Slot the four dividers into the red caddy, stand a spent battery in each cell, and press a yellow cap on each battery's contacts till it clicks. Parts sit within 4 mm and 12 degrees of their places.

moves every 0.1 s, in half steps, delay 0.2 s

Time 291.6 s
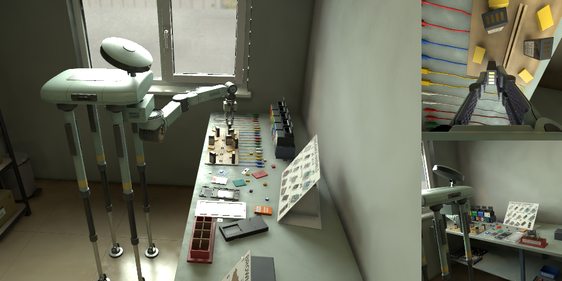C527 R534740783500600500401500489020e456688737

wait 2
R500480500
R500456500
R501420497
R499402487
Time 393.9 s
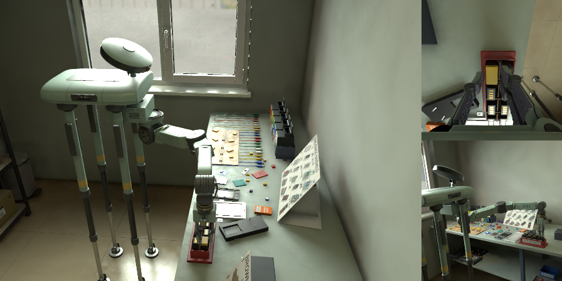C527 R497736500500600500400500507034e487679590

R500488500
R500496500
hold
R500500500500500500466
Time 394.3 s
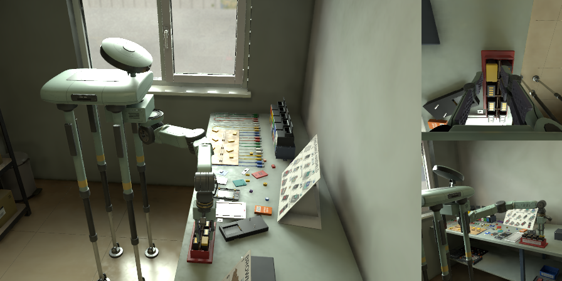C527 R496733500500600500400500507034e487678590

hold
hold
hold
hold
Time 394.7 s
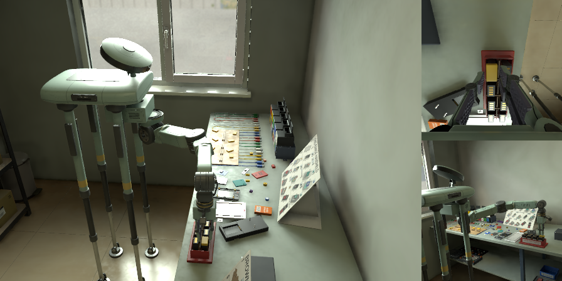C527 R496733500500600500400500507023e487678590

hold
hold
hold
R500502500
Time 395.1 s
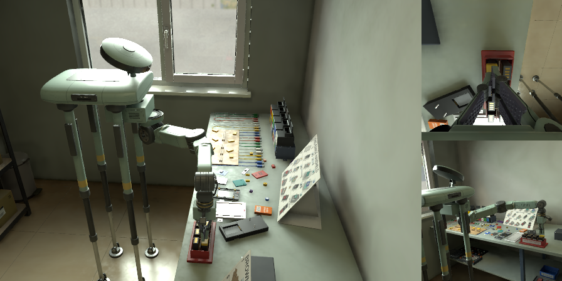C527 R496733500500600500400500507000e487678590

R500510500
R500520500
R500526500
R500526500
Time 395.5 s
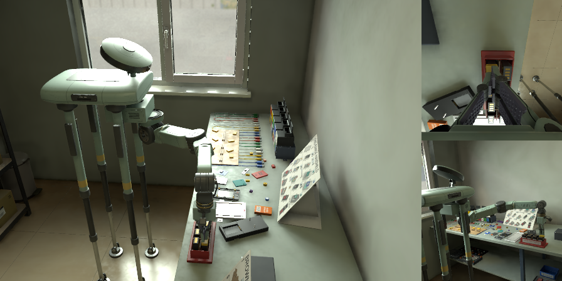C527 R496735500500600500400500507000e487679590

R500530500
R500538500
hold
hold
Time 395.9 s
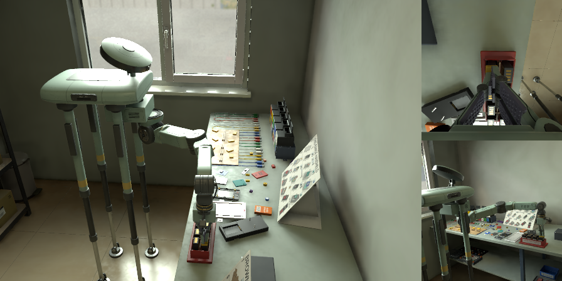C527 R496736500500600499400500507000e487679590

R502520499
R501498504
R504468520
R509440544500500500529
R514452580500500500500
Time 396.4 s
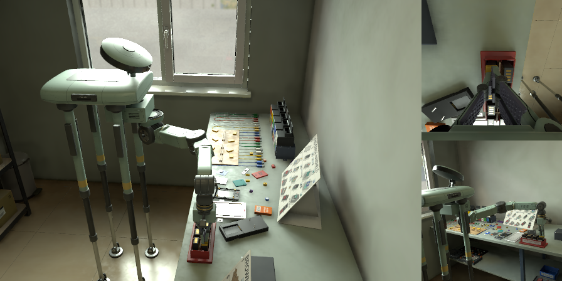C527 R497734502500600500400500507000e489678592

R520484610
R526504627
R524508626
R522508627503498501500
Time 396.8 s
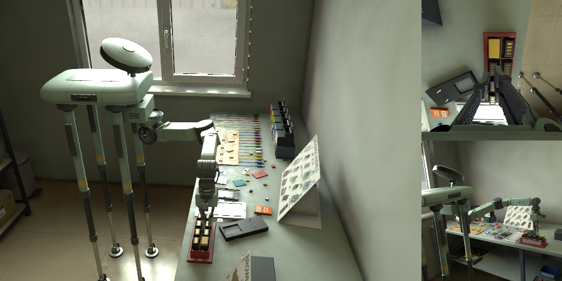C527 R500728520501600499400501507017e502671614

R522508627
R524508626
R525508628501498502500
R525508628
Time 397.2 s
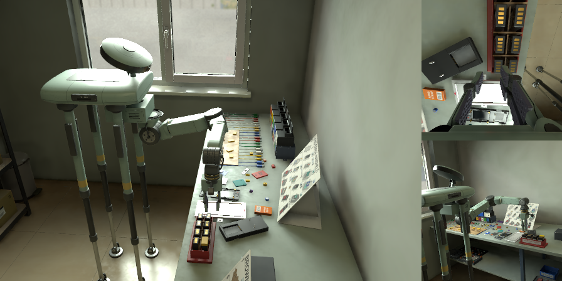C527 R505730547501600500400501507035e510668641

R525508628
R525508628
R524508626
R524508626503498501500
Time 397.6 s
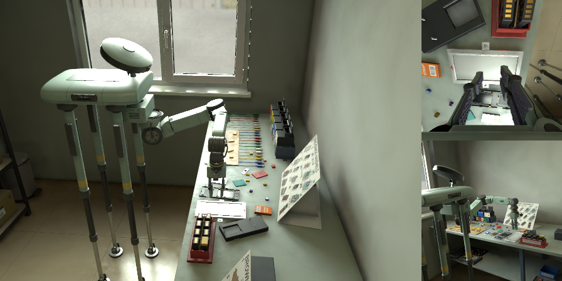C527 R511732578501600499400501506035e509667668

R525508630
R524508626
R523510624
R524510626501498502500
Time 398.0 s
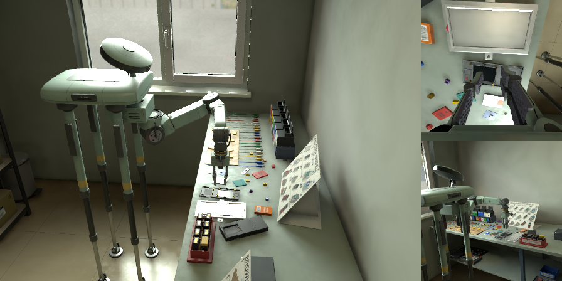C527 R515733601500600500400500505035e500669694

R523508629
R525508628
R524508626502498499500
R524508626
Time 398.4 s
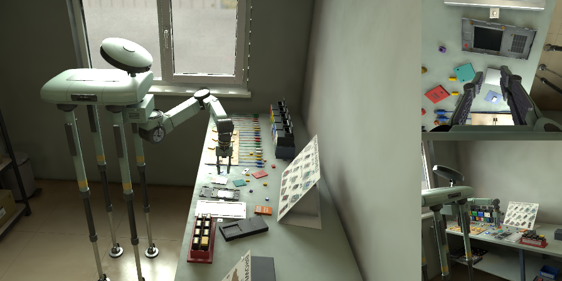C527 R520735629500600499400500504035e485673716

R524508626
R524508626
R523510624
R523508624
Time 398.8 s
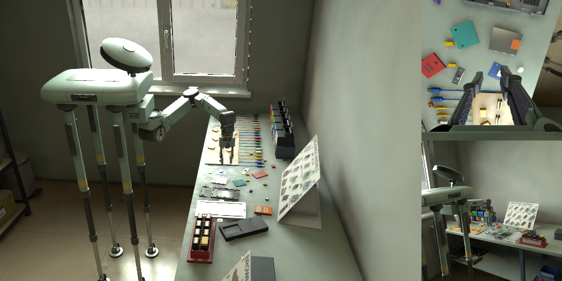C527 R525737656500600499400500503035e468677730

R523508624502498499500
R524510622
R521514612
R516522590
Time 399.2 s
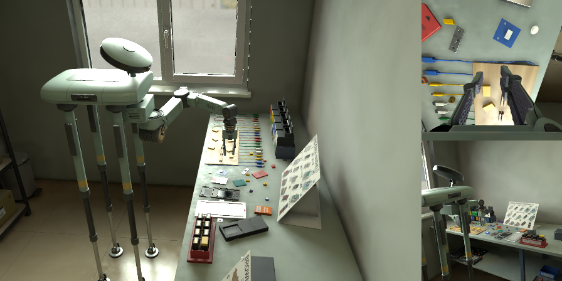C527 R529739683500600499400500502035e455681737

R513530566
R510530537
R505522513
R501512502
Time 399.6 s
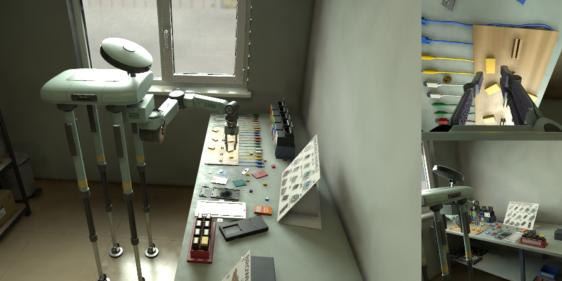C527 R533744701500600500400500502035e451685739

R499504498
hold
hold
hold
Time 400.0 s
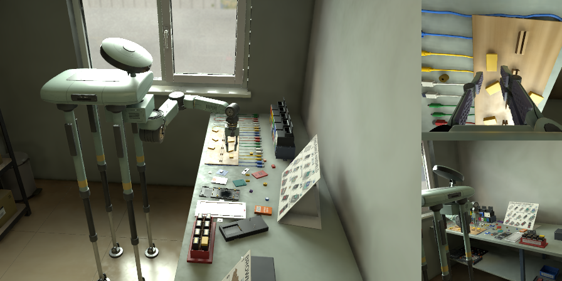C527 R533746701500600500400500502035e451685739

R499502487
R501506476
R501520476
R501532480
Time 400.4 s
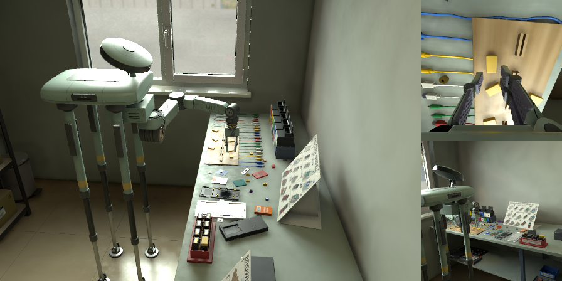C527 R533747699500600500400500502035e452685739

R500530489
R500518496
hold
R498502501
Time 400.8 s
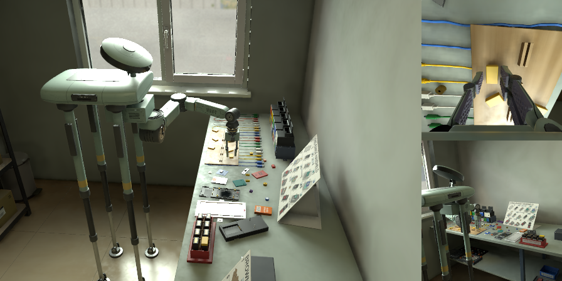C527 R533752696500600500400500502035e453688738

R498502501500500500486
hold
hold
hold
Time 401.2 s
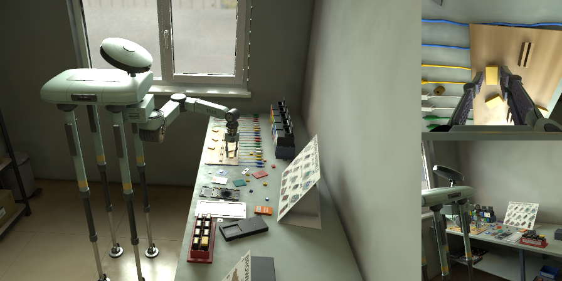C527 R533753696500600500400500502032e453688739

hold
hold
R500500500500500500496
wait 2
R500478500
R500458494
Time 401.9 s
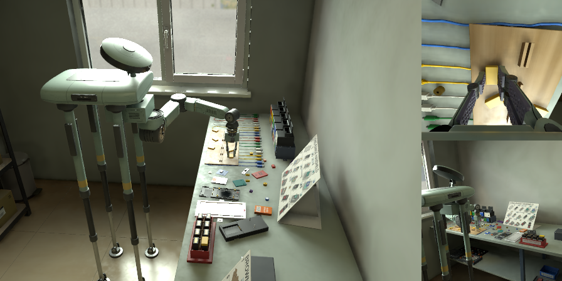C527 R533753696500600500400500502024e453688739

R494440468
R485436435
R476450402
R471472378501502502500e548484479
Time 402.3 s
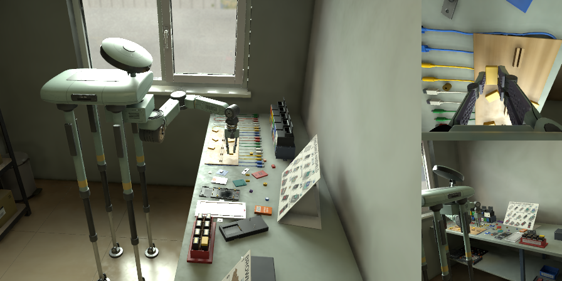C527 R531742690501600500400501502024e454682737

R469486368e560488472
R469488366498502501500
R467488367
R467488367
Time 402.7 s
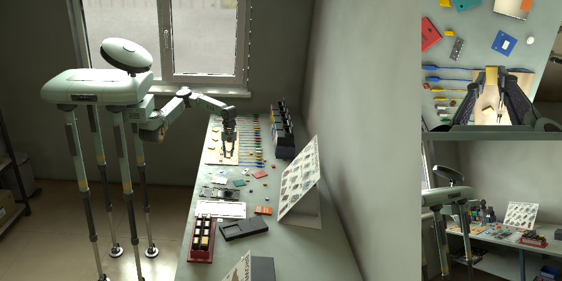C527 R525737663500600501400500503024e466678731

R469488368498502501500
R470488370
R468488371
R468488371
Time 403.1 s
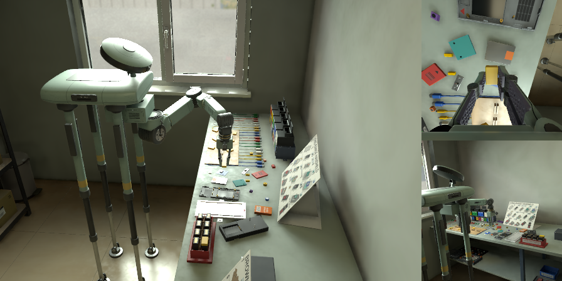C527 R518734634500600501400500504024e484672717

R469488368498502501500
R469488368
R470486370
R468486371498502501500
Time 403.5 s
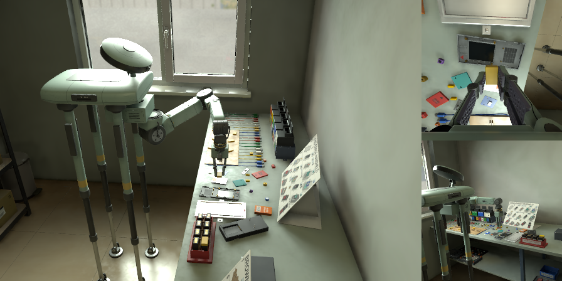C527 R512732606500600501400500505024e499667695

R468488369e548514376
R469488366e541526370
R469488368499502498500e525514368
R470488370
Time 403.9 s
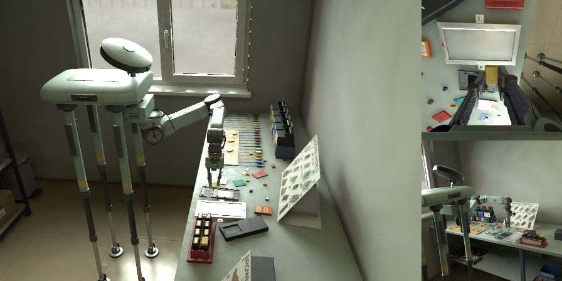C527 R505729577499600501400499506024e509668667

R470490370
R469492368
R469496368497502499500
R470498370
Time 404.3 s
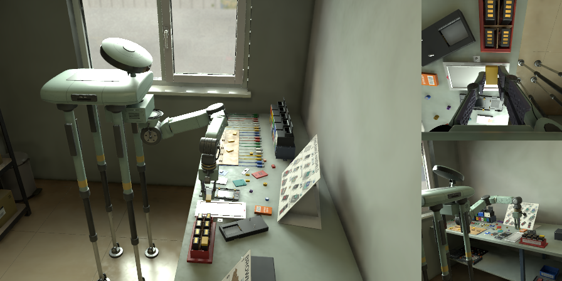C527 R498726549500600501400499507024e509668638

R471498372
R474500379
R479506397
R483510419
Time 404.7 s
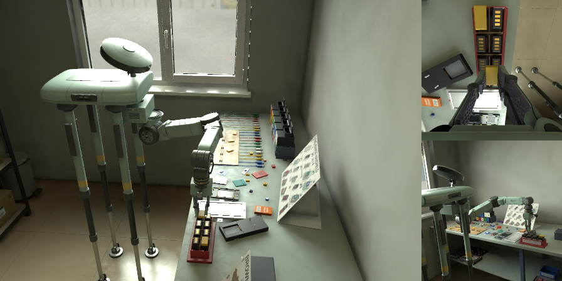C527 R491726522499600501400499508024e500670611

R491514450
R499518475
hold
R504504500
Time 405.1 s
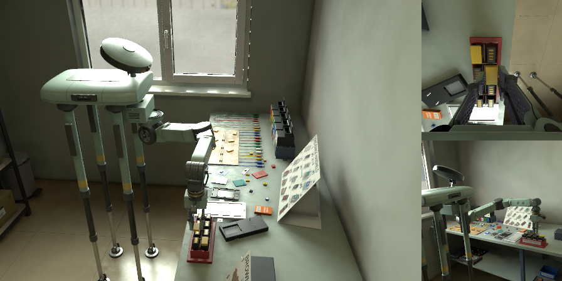C527 R488729509500600501400500508024e493674599

R503500501
hold
hold
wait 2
R499502492
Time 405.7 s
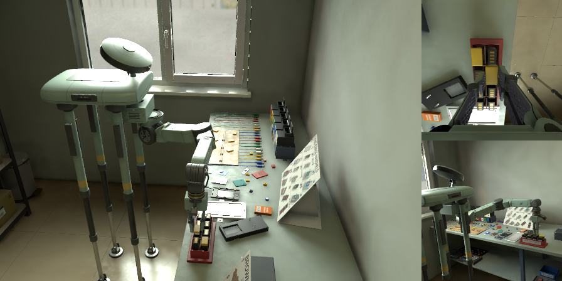C527 R489729509500600500400500508024e494674599

R499506481
R497510471
R496512467
R495514472
R498514479
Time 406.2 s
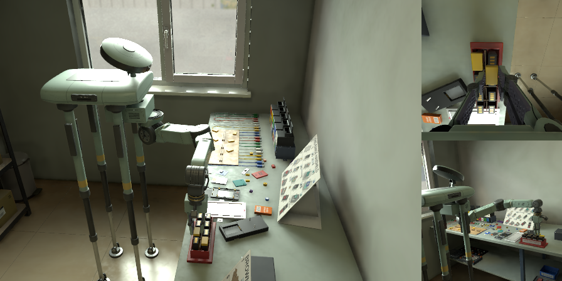C527 R488731505500600501400500508024e490676594

R500514489
R501512497
R500512500
R500510500
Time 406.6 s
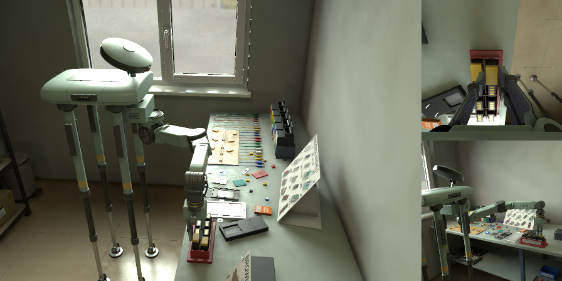C527 R488734501500600500400500508024e488678591

R500508500
R500506500
R500504500
hold
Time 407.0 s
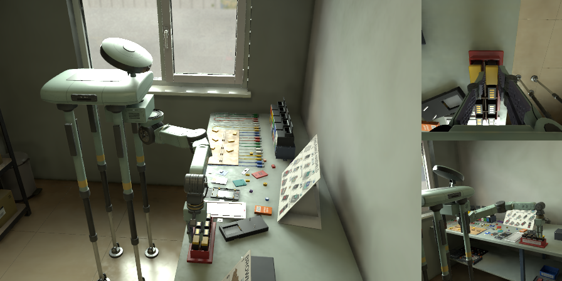C527 R488736501500600500400500508024e488679591

hold
R500504500501500502510
R500504500501500502509
hold
hold
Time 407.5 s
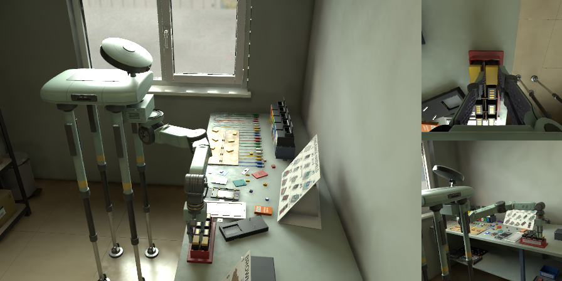C527 R488736501500600500400500508027e488679591

hold
hold
R500498500
R500488500
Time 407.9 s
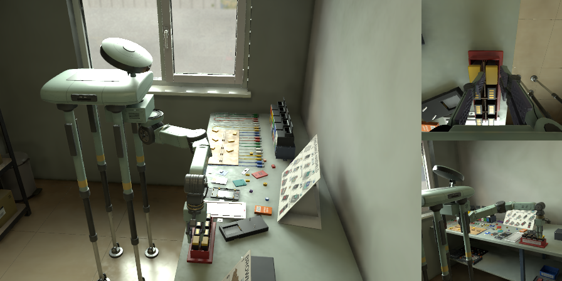C527 R488736501500600500400500508033e488679591

R500482500
hold
R500496500
R500500500500500500466
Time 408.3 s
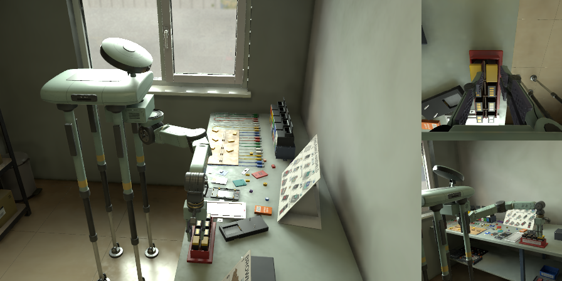C527 R488733501500600500400500508034e488678591

hold
hold
hold
hold
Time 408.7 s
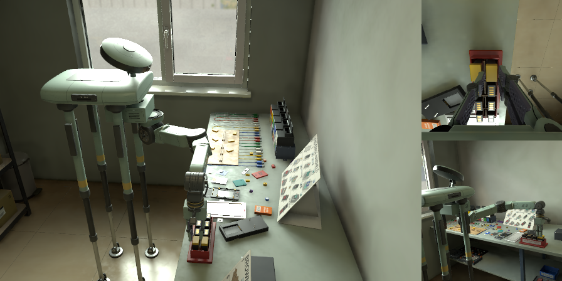C527 R488733501500600500400500508019e488678591

hold
hold
hold
hold
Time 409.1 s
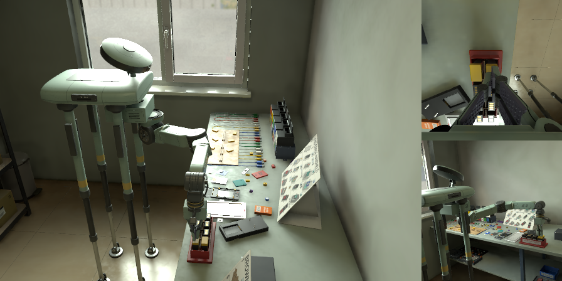C527 R488733501500600500400500508000e488678591

R500510500
R500520500
R500526500
R500524500
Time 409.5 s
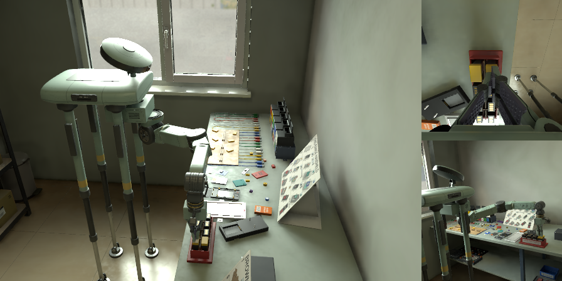C527 R488735501500600500400500508000e488678591

R500530500
R502538499
R501538502
hold
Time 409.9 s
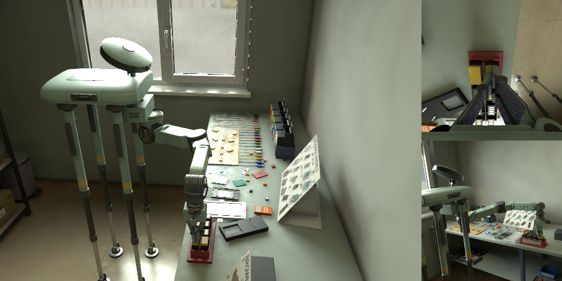C527 R488736501500600500400500508000e488679591

hold
R500520500
R501498504503502501500
R506466521500504500500
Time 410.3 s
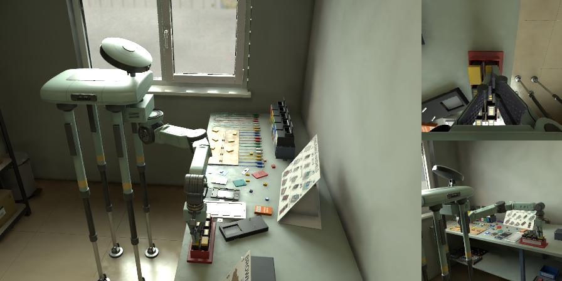C527 R488736501500600500400500508000e488679591

R512440547500506500529
R520450583500508500500
R524486611501510502500
R529504624501512502500
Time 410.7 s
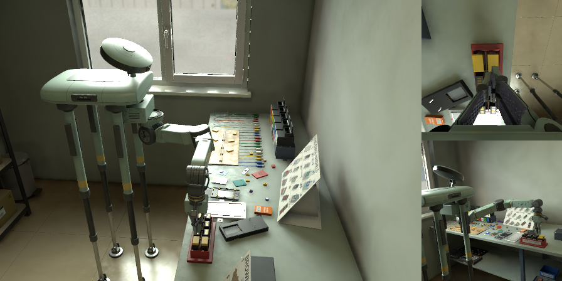C527 R490728511500600500401500512004e495673601

R528506626501514502500
R529508628503516501500
R528508626503516501500
R528508626503518501500
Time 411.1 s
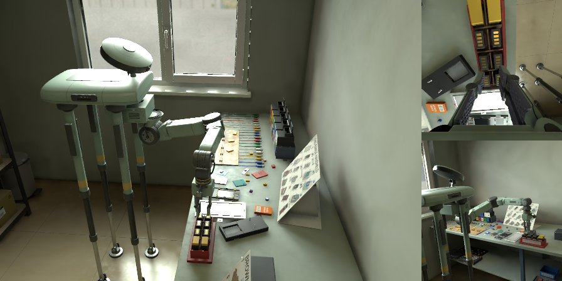C527 R496729538500600499402500522035e508671628

R530508630503518501500
R531508628501518502500
R530508626501520502500
R529508628503520501500
